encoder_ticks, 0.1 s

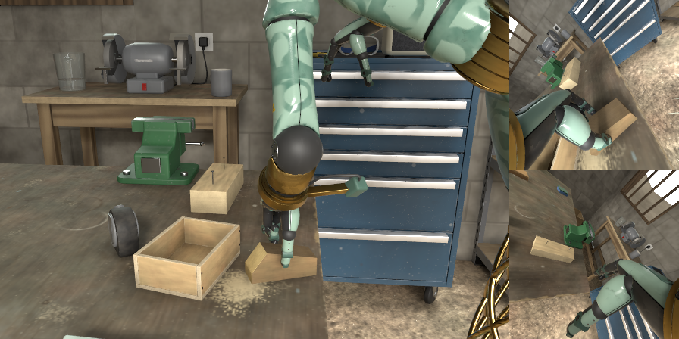R joints 139 3 60 98 99 60 -91, 412 20 250, 0 0 -100, 100 0 0, 81, tips 13 -10 103, 18 89 104, 3 90 105. L joints 119 22 -35 128 -64 59 3, 297 287 37, 0 -1 -100, -91 41 0, 23, tips 13 -14 105, 13 -63 106, 5 -37 62. Torso joints 629. Camera -152 709 352, 73 -61 -30, -64 -77 0
3634,2086,2731,3165,3179,2729,1013,81,13,-10,103,18,89,104,3,90,105,3407,2294,1650,3500,1322,2724,2087,23,13,-14,105,13,-63,106,5,-37,62,629

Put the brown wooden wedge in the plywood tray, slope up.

3633,2085,2732,3163,3180,2729,1012,81,13,-10,103,18,89,104,3,90,105,3407,2294,1650,3500,1321,2723,2088,6,14,-33,100,15,-45,101,5,-37,58,629
